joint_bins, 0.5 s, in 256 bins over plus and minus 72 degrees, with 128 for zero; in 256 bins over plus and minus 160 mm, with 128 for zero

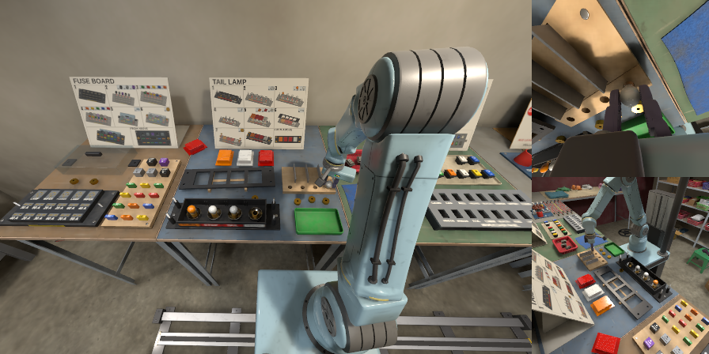R joints -8 21 -15 123 -3 44 -1, 459 -33 42, -1 0 -100, -41 -91 0, 24. Torso joints 431. Base. Camera 18 186 575, 66 1 -76, 2 -100 0

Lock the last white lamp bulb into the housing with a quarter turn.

126 120 126 122 119 144 128 50 128 128 128 128
